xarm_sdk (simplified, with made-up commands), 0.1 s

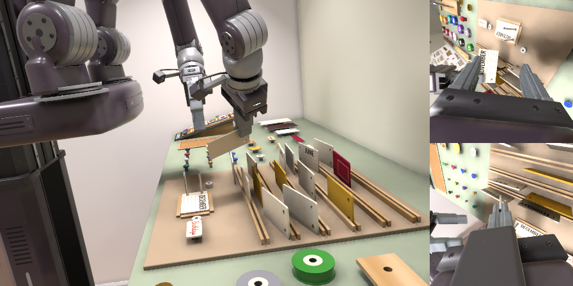R 379 -138 146, 2 57 -82, 33 -78 -53, 2. L 287 -40 169, -1 -71 -70, 1 70 -71, 70. Base. Camera 275 -832 292, 5 97 -23, 99 -9 -12
right.set_servo_cartesian([378.6, -137.9, 145.8, -147.0, -11.7, 15.8])
right.set_gripper_position(22)
left.set_servo_cartesian([287.3, -40.2, 169.0, -134.8, 0.1, 178.9])
left.set_gripper_position(635)
base.move(0.0, 0.0, 0.0)

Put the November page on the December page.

right.set_servo_cartesian([359.4, -122.6, 144.4, -141.6, -8.0, 8.3])
right.set_gripper_position(4)
left.set_servo_cartesian([287.1, -44.8, 164.3, -134.8, 0.1, 178.9])
base.move(-0.1, 0.1, 0.0)
